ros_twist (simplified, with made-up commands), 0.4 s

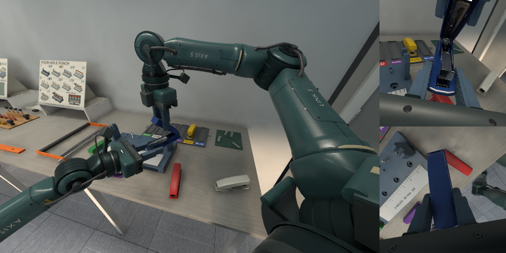R 450 -137 1121, 0 0 -100, -97 -25 0, 31. L 440 -101 1045, 24 -95 -22, -97 -25 0, 34. Base. Camera 107 -44 1340, 72 -41 -55, -49 -87 0

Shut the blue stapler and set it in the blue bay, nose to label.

right_twist: {linear: {x: -0.012, y: 0.047, z: -0.071}, angular: {x: 0.00, y: 0.00, z: 0.00}}
right_gripper: {position: 0.026}
left_twist: {linear: {x: 0.000, y: 0.000, z: 0.000}, angular: {x: 0.00, y: 0.00, z: 0.00}}
left_gripper: {position: 0.020}
cmd_vel: {linear: {x: 0.000, y: 0.000}, angular: {z: 0.000}}
